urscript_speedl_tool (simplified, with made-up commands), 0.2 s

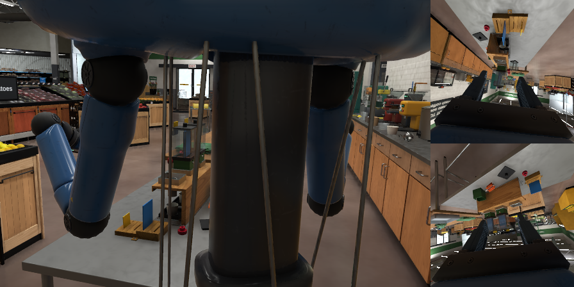R 294 247 1220, -65 54 54, -64 0 -77, 64. L -391 247 1074, 37 55 75, -89 -1 45, 65. Base. Camera 634, 0 18 98, 100 -3 0

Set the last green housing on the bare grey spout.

right: speedl(in_tool([0.000, 0.000, 0.000, 0.00, 0.00, 0.00]), a=5)
right: rq_move(81)
left: speedl(in_tool([0.000, 0.000, 0.000, 0.00, 0.00, 0.00]), a=5)
left: rq_move(80)
set_base([0.012, -0.215, 0.20])
